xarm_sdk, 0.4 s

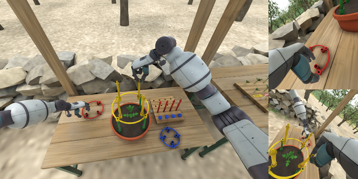R 656 0 465, 0 1 -100, 20 98 1, 0, tips 22 44 152, 25 67 154, 9 55 79. L 642 483 67, 1 0 -100, -88 48 -1, 61, tips 22 -17 153, 34 -98 155, 9 -98 154. Head 3 46. Camera 132 4 909, 70 4 -72, 5 -100 0
right.set_servo_cartesian([655.5, 0.4, 464.8, 179.2, -0.1, 168.5])
right.set_gripper_position(0)
right.move_thumb(21.8, 43.7, 152.5)
right.move_index(24.9, 67.0, 154.3)
right.move_middle(8.9, 55.5, 78.8)
left.set_servo_cartesian([641.7, 482.7, 66.5, -179.6, 0.2, -118.5])
left.set_gripper_position(432)
left.move_thumb(21.5, -17.4, 153.0)
left.move_index(33.7, -98.3, 154.5)
left.move_middle(8.9, -98.4, 154.3)
head.move(2.9, 45.9)

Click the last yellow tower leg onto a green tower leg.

right.set_servo_cartesian([655.7, -1.4, 468.4, 179.8, -0.3, 168.6])
right.move_thumb(21.8, 49.8, 151.5)
right.move_index(25.9, 60.2, 152.4)
right.move_middle(9.0, 54.7, 79.3)
left.set_servo_cartesian([640.6, 482.6, 35.3, -179.6, 0.2, -118.5])
left.set_gripper_position(434)
left.move_thumb(21.6, -17.5, 153.1)
left.move_index(33.9, -98.7, 154.0)
